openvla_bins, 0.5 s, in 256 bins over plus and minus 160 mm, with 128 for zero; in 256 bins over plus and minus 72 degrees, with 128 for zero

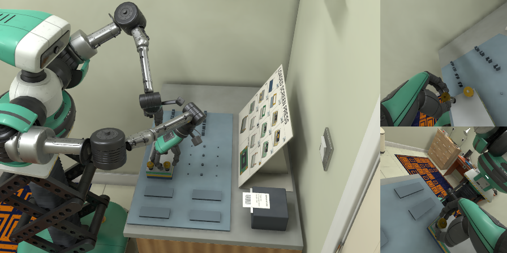R -81 134 1371, 1 75 66, -97 18 -19, 33, tips 15 23 125, 23 70 126, 6 70 125, -10 40 66, -21 39 60. L -123 -11 1503, 1 75 66, 7 66 -75, 19, tips 16 -29 124, 24 -62 126, 7 -63 126, -10 -43 56, -22 -42 51. Base. Camera 1080, -2 -75 -66

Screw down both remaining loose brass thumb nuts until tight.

128 128 128 128 128 128 86 128 128 128 128 128 128 128 128 128 128 128 128 128 128 128 128 139 137 128 128 128 11 128 128 128 128 128 128 128 128 128 128 128 128 128 128 128 128 128 128
